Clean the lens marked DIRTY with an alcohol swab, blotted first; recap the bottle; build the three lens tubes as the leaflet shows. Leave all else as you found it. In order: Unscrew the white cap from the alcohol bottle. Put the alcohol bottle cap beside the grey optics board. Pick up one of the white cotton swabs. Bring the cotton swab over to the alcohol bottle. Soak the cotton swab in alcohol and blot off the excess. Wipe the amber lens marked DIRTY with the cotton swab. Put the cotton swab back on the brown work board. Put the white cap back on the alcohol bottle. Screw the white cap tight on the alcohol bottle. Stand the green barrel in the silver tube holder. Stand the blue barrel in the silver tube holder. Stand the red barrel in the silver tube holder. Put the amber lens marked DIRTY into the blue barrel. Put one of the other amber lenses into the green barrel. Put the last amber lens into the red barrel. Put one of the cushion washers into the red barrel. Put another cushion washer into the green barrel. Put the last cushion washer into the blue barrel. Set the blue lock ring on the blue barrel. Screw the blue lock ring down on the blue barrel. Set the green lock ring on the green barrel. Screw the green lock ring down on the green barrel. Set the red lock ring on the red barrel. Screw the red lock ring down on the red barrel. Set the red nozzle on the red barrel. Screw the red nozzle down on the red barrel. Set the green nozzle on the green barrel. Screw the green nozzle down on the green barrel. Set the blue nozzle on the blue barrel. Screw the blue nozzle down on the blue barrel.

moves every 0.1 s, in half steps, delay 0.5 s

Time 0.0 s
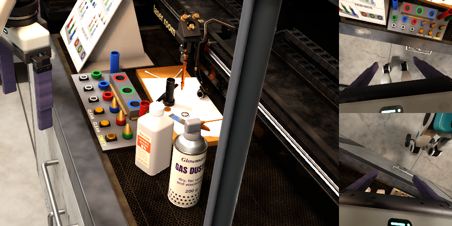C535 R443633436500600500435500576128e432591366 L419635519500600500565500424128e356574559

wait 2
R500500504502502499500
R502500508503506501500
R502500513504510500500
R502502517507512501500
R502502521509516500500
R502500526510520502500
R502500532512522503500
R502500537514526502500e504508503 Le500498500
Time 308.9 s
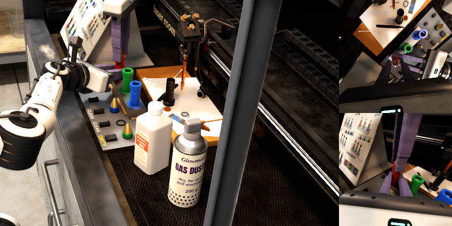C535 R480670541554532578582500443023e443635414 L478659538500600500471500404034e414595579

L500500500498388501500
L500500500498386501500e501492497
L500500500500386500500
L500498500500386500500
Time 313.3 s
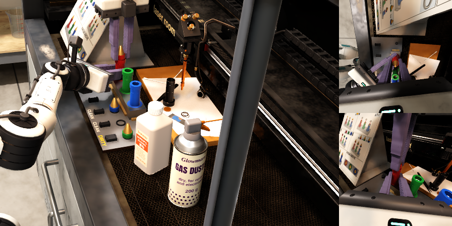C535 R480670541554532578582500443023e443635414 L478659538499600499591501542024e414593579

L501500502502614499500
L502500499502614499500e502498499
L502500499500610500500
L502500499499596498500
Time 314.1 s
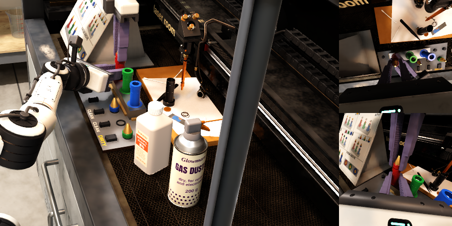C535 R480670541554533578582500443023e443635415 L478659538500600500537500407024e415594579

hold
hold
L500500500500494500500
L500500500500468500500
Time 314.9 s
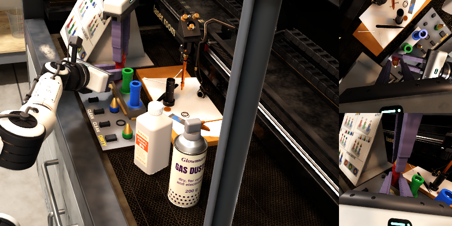C535 R480670541554532578582500443023e443635414 L478659538500600500470500405033e414595579

L498500501498386501500
L500500500498386501500e501490497
L500500500500386500500
L500500500500386500500
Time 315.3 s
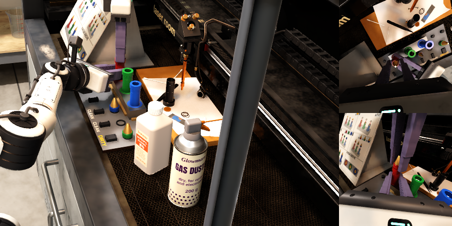C535 R480670541554532578582500443023e443635414 L478659538500600500513500401033e415594579

L500502500500386500500
L501500502500386500500
L500500500500386500500e498496501
L500500500500386500500
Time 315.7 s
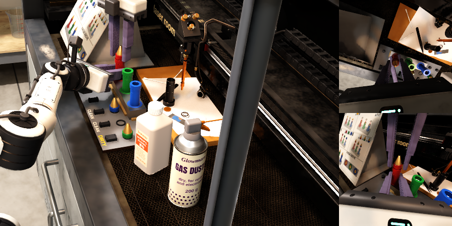C535 R480670541554532578582500443023e443635414 L478659538500600500577500436033e414594579

L500500500500386500500
L500500500500386500500e497492499
L501500502500386500500
L500500500500386500500
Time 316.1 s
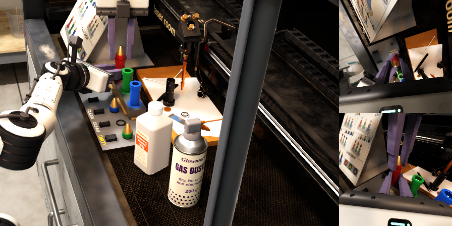C535 R480670541554532578582500443023e443635414 L478659538500600500596500527033e415593579

L498500501500386500500
L498500501500386500500e498496501
L500500500500386500500
L500500500500386500500
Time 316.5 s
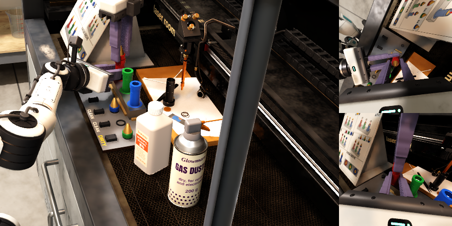C535 R480670541554532578582500443023e443635414 L478659538500600500551500586033e414592579

L500500500500390500500e499492498
L500500500500404500500
L502500499500422500482
L500500500500456500500
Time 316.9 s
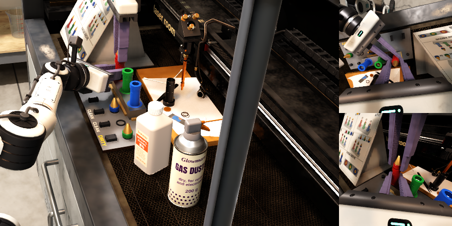C535 R480670541554532578582500443023e443635414 L478659538500600500457500591033e414592579

L500500500500486500500
hold
hold
hold
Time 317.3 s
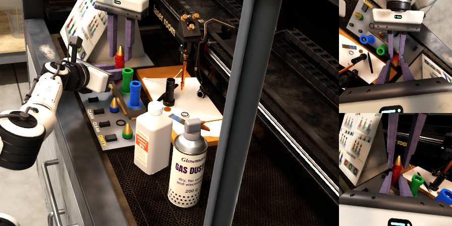C535 R480670541554532578582500443023e443635414 L478659538500600500405500532033e414590578

hold
hold
L500500500500532500500
L500500500500566500500
L500500500500590500500e500500500
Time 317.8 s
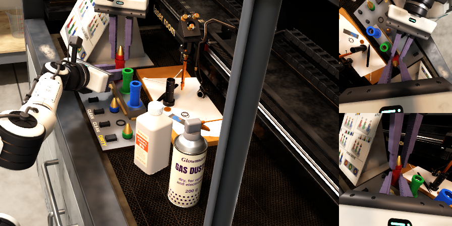C535 R480670541554532578582500443023e443635414 L478659538500600500401500512024e414590578

L500500500500604500500
L500500500500612500500
L501500502500614500500
L501500502500614500500e500500500
L501500502500614500500
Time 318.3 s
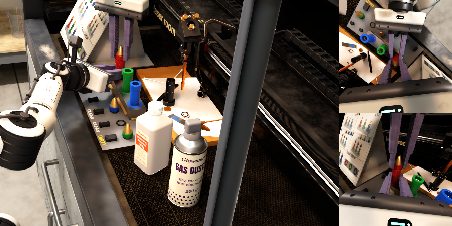C535 R480670541554532578582500443023e443635414 L478659538500600500407500536024e414591578

L500500500502614499500
L500500500502614499500
L500500500500614500500e500500500
L501500502500614500500
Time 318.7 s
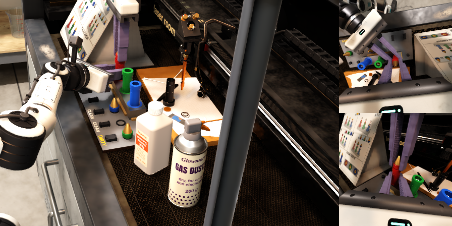C535 R480670541554532578582500443023e443635414 L478659538500600500473500596024e414592579

L501500502500614500500
L500500500499614498500
L500500500499614498500e498500501
L500500500500614500500
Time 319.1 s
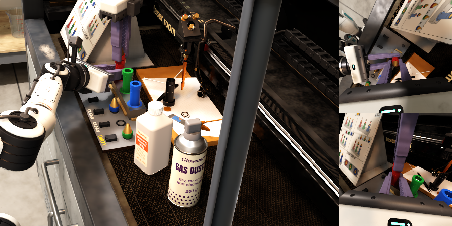C535 R480670541554532578582500443023e443635414 L478659538500600500556500583024e414593579

L502500499502614499500
L500500500500614500500
L500500500500614500500e498500501
L500500500499614498500
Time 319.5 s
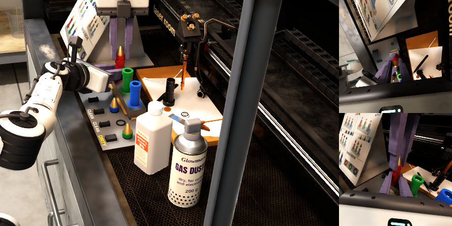C535 R480670541554532578582499443023e443635414 L478659538500600499599500511024e414594579

L500500500500614500500
L500500500500612500500
L500500500500598500500e500498500
L500500500500576500510
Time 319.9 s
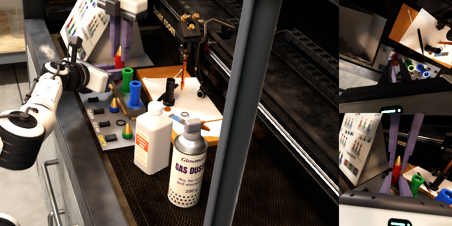C535 R480670541554532578582500443023e443635414 L478659538499600500573500431024e415594579

L500500500500544500509
hold
hold
hold
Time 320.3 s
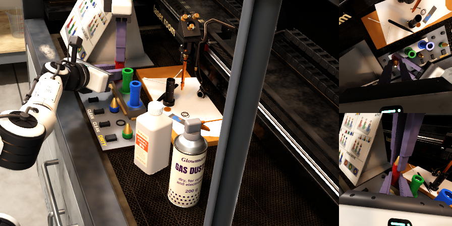C535 R480670541554532578582500443023e443635414 L478659538500600500497500400024e415595579

hold
L500500500500494500500
L500500500500468500500
L500500500500438500500
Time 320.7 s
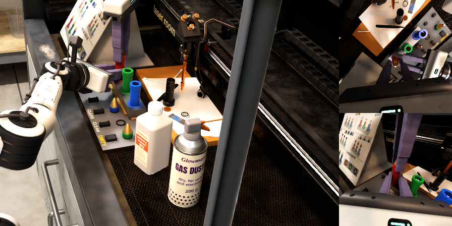C535 R480670541554532578582500443023e443635414 L478659538500600500470500405033e415595579

L500500500500412500500
L500500500500396500500e499492498
L500500500500388500500
L500500500500386500500
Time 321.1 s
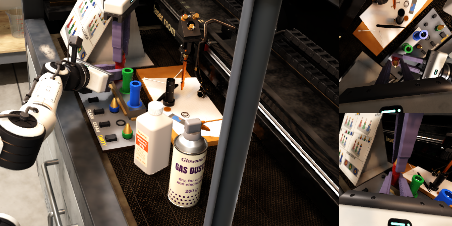C535 R480670541554532578582500443023e443635414 L478659538500600500475500403033e415595579

L501500502500386500500
L499500503500386500500
L498500501500386500500e496494502
L500500500500386500500
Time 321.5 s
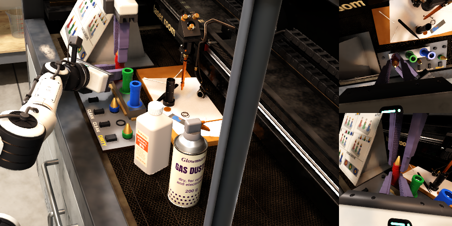C535 R480670541554532578582500443023e443635414 L478659538500600500543500410033e415594579

L502500499500386500500
L500502500500386500500e499492498
L500500500499386498500
L500498500499386498500
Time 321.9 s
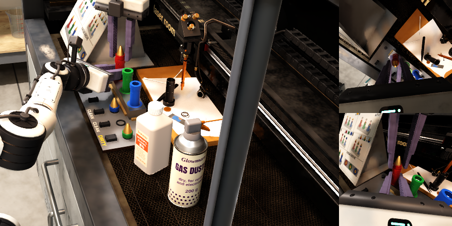C535 R480670541554532578582500443023e443635414 L478659538500600500597500474033e415594579

L500500500500386500500
L500500500500386500500
L500500500500386500500e499490498
L498500501500386500500
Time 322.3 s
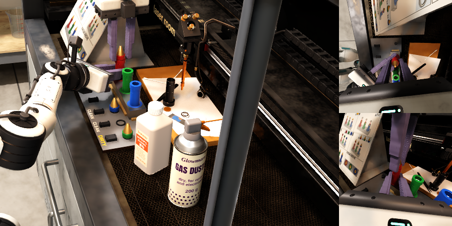C535 R480670541554532578582500443023e443635414 L478659538500600500582500557033e415593579

L500500500500386500500
L500500500500386500500
L500500500500386500500
L500500500500390500500e499490498
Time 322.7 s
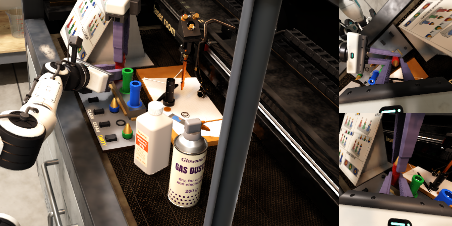C535 R480670541554532578582500443023e443635414 L478659538500600500510500599033e414592579

L500500500500404500500
L500500500500422500482
L498500501500456500500
L501500502500486500500
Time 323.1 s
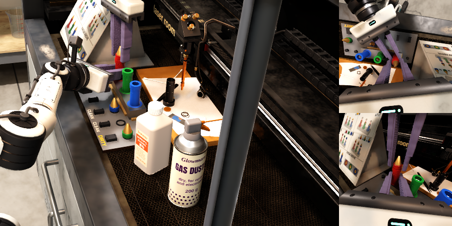C535 R480670541554532578582500443023e443635414 L478659538500600500431500572033e414591579

hold
L500500500
hold
hold
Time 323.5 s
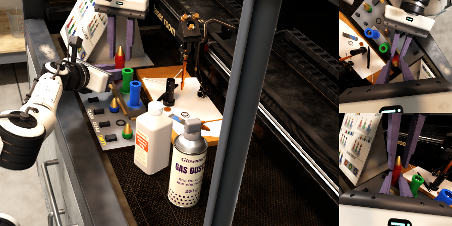C535 R480670541554532578582500443023e443635414 L478659538500600500401500515033e414590578

hold
L500500500500532500500
L500500500500566500500
L500500500500590500500
L500500500500604500500e500500500
L500500500500612500500
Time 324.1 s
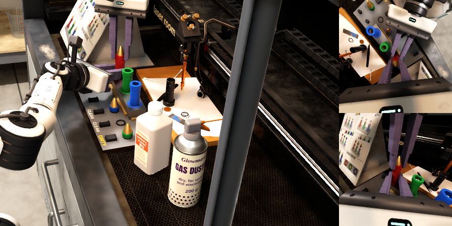C535 R480670541554532578582500443023e443635414 L478659538500600500401500512024e414590578

L500500500500614500500
L500500500500614500500
L500500500500614500500e500500500
L500500500500614500500
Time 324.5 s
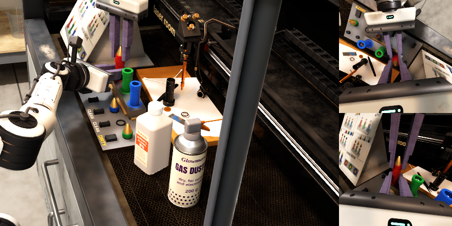C535 R480670541554532578582500443023e443635414 L478659538500600500421500561024e414591578

L500500500500614500500
L500500500500614500500
L501500502500614500500e498500501
L501500502500614500500
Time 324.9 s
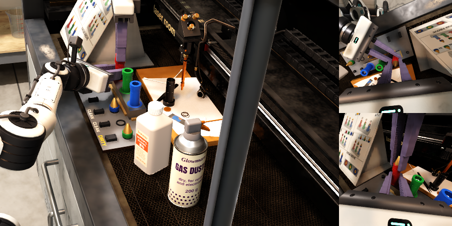C535 R480670541554532578582500443023e443635414 L478659538500600500495500600024e414592579

L501500502500614500500
L501500502501614497500
L501500502501614497500e498500501
L501500502502614499500
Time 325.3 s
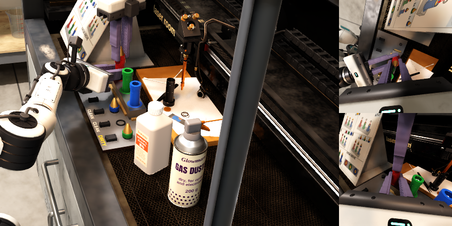C535 R480670541554532578582500443023e443635414 L478659538500600500573500569024e414593579

L501500502500614500500
L501500502500614500500
L500500500500614500500e500500500
L499500498500616500500
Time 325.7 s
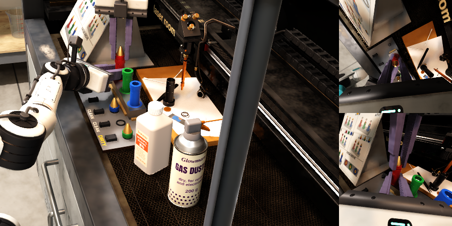C535 R480670541554532578582500443023e443635414 L478659538500600499599500489024e414594579

L499500498500614500500
L500500500500600500500
L500500500500580500500e498498501
L500500500500546500500
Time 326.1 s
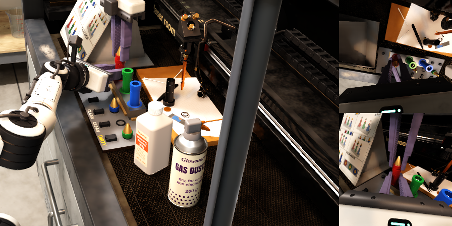C535 R480670541554532577582500443023e443635415 L478659539500600500558500418024e414595579

hold
hold
hold
R498500501500496500519 L500500500500502500510
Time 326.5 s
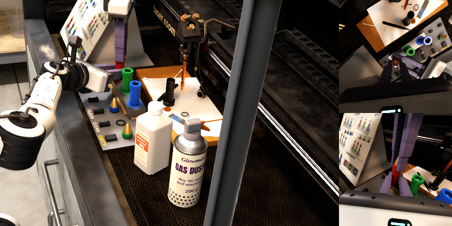C535 R480670541554532577582500443023e443635415 L478659538499600500483500401024e415595579

hold
hold
hold
R504500498500500500500
hold
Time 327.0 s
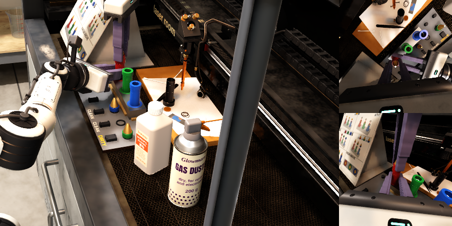C535 R480670541554532577582500443023e443635415 L478659538499600500471500404024e415595579

hold
hold
R496496491 L500488500
R488492479 L500474500
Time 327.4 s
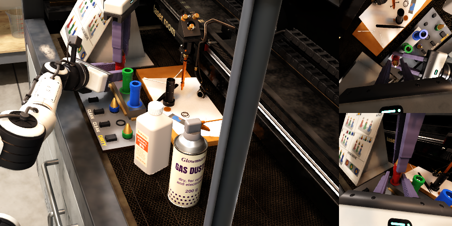C535 R479670541553532578583500444042e443635414 L478659538499600500471500404034e415595579

R476486465 L500456500
R470482452 L500446500500496500500
R465482437500508500500 L500458496500472500500
R463486425500516500500 L502478490500446500500
R467490423500520500500 L504488485500428500500e509484491
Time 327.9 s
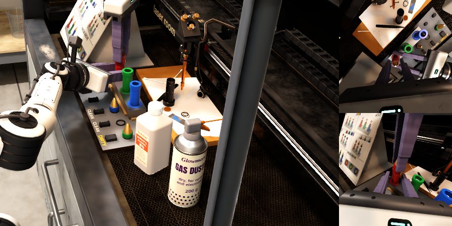C535 R479670540553532578583500444042e443635414 L478658538499600500471500404034e415594579

R472494429500522500500 L505490478500418500500
R481498447500518500500 L505492473500416500500
R489502468500512500500 L506494471500416500500
R496502482 L507496468500414500500
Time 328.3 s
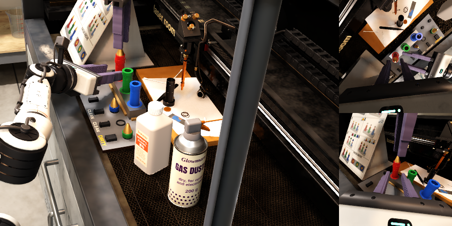C535 R474667532554532578582500443042e445635404 L478649538500600499474499403034e415592578

R496500491500504500500 L507498468500414500500e517484485
R497500495e496510500 L506498466500416500500e516482483
L507498463498416501500e518484482
L507500463498414501500e518486482
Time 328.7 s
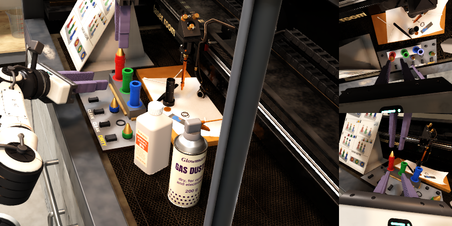C535 R466665515565532569572500431042e445639397 L479646533500600500537500407034e417589576

L507500463500414500503
L507502463500414500500
L508502461499414498500
L508504461499416498500
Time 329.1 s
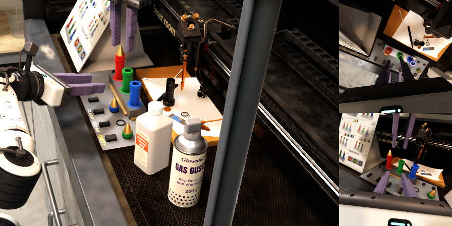C535 R465665513568532566570500428042e444640397 L480645526500600500585500448034e421586572

L508504461500416500500e517482476
L508506461500414500500e518480473
L508506461500414500500e516484474
L508508461498416501500e516486474
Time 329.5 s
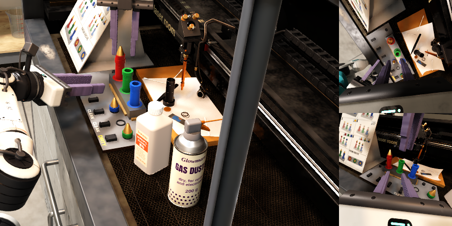C535 R465665512568532566570500428042e444641397 L481645518499600500599501511034e426583568

L508508463499416498500
L508510461500414500500
L508512461500414500500
L508514461500416500500
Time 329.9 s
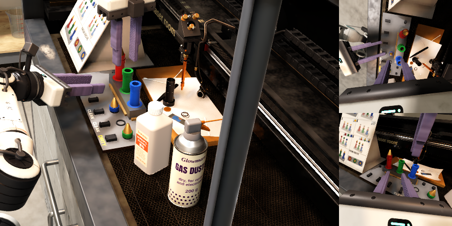C535 R465665512568532566570500428042e444641397 L483646509500600500573500568037e430579562

L506516462500416500500e515484468
L506518462499414498500
L508520463499414498500
L507524465500416500500
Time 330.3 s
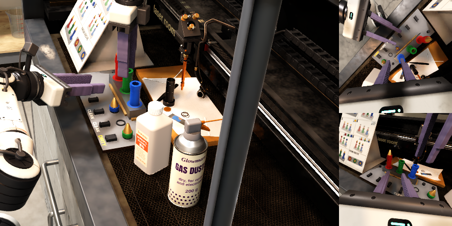C535 R465665512568532566570500428042e444641397 L484648501500600500517500599037e434577556

L506528466500416500500
L507534468500418500500
L507538472500424500500e513496467
L504536480500444500500
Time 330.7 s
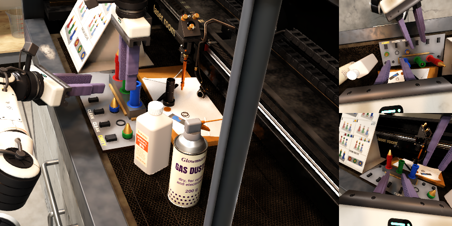C535 R465665512568532566570500428042e444641397 L486652492500600500454500589037e438574549

L501530488499466498500
L500524496499484498500
L499518498500494500500
L501512497
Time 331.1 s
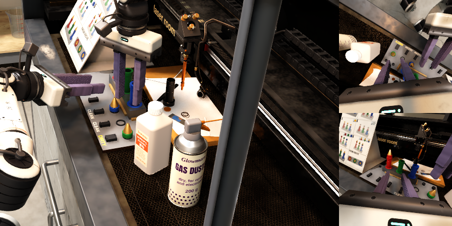C535 R465665512568532566570500428042e444641397 L487658484500600500410500544037e441573541

L502506499
L500502500
hold
L500500500
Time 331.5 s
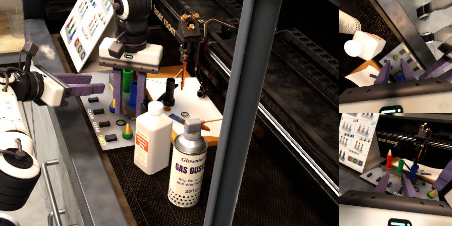C535 R465665512568532566570500428042e444641397 L487665482500600500401500515037e443574537

hold
L500502500
L498516501
L498532501
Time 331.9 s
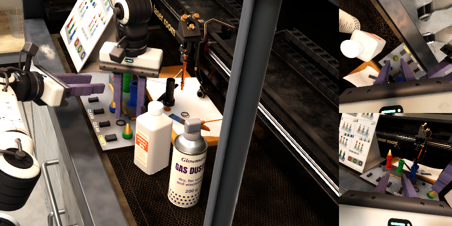C535 R465665512568532566570500428042e444641397 L487667481500600500401500515037e444574537

L498542501
L500544500
L500536500
L500526500
L501516502
L500510500
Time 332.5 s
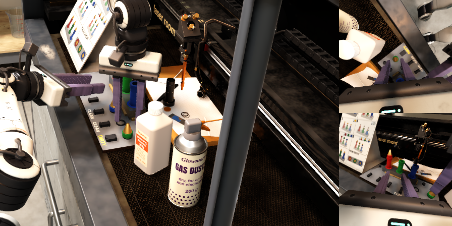C535 R465665512568532566570500428042e444641397 L487670481500600500401500515037e444576537

L500508500
hold
L500508500500500500478
hold
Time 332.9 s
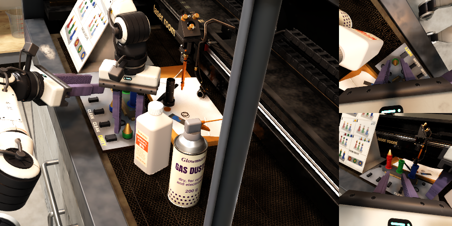C535 R465665512568532566570500428042e444641397 L487678481500600500401500515037e446580536

hold
hold
hold
hold
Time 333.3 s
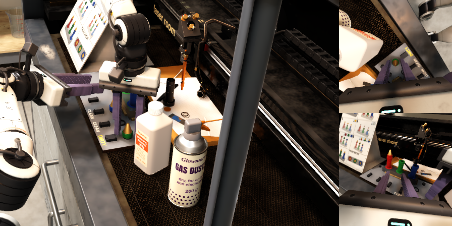C535 R465665512568532566570500428042e444641397 L487679481500600500401500515037e446580536

hold
hold
L501496502
R505502502 L499480503
